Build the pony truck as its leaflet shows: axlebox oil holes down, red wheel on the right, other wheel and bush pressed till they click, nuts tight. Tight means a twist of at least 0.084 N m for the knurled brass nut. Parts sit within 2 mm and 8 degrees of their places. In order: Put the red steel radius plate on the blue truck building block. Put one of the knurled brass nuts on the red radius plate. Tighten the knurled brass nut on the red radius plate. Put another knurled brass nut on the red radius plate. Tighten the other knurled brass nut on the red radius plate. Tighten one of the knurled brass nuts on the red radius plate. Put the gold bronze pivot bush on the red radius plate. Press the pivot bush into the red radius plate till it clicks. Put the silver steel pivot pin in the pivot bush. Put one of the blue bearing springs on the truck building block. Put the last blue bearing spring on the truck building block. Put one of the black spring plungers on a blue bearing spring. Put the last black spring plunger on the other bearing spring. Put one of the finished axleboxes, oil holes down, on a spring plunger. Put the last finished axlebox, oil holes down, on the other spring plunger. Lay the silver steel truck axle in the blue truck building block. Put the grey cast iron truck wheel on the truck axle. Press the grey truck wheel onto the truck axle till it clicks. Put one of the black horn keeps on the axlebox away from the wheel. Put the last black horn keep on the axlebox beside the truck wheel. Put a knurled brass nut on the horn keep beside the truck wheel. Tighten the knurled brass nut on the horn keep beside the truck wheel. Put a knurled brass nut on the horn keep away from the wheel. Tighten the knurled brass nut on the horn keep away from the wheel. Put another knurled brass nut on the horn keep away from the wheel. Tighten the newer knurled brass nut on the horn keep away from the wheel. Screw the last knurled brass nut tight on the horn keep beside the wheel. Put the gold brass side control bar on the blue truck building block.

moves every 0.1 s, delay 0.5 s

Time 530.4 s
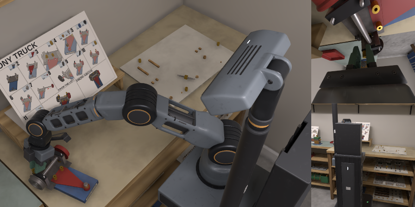C549 R399773413477594475576501435017e490697420

R506503506
hold
hold
hold
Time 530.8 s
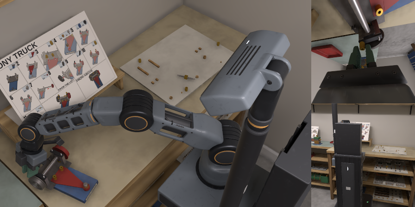C549 R395771408477594475575501434016e488701417

R500500501
hold
hold
hold
R501500499
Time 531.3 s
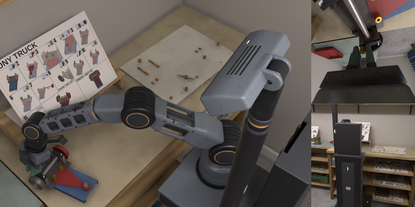C549 R397772410477594475575501434016e489699418

R503500499
R508503504
R511505510
R507505512
R499502507
R486495493
R480490481
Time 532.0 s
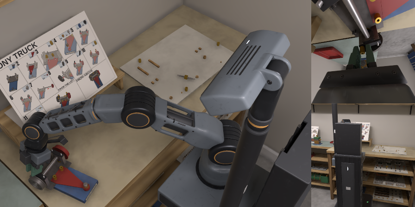C549 R397772410476594475575502434017e489698418

R486491481
R499496490
R513504506
R519509519
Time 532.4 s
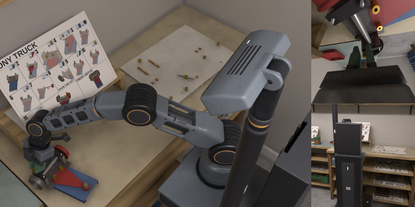C549 R399773413477594475576501435017e490697420

R514509520
R502504511
R487495493
R480490481
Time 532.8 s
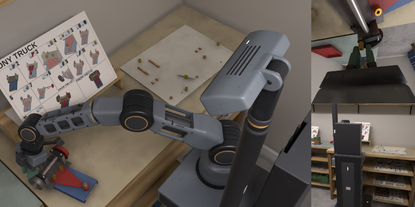C549 R395771408476594475575502434017e488700417

R485491481
R498496489
R513505507
R520509519
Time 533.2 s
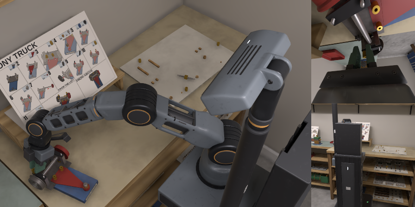C549 R399773413477594475576501435017e490697420

R514508519
R502504510
R487496493
R480490481
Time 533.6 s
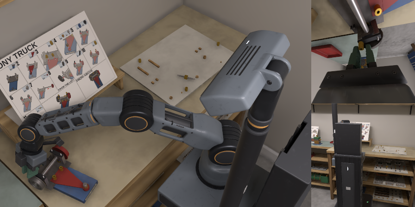C549 R395771408476594475575502434017e488701417

R485491483
R496496493
R506501503
R508504507
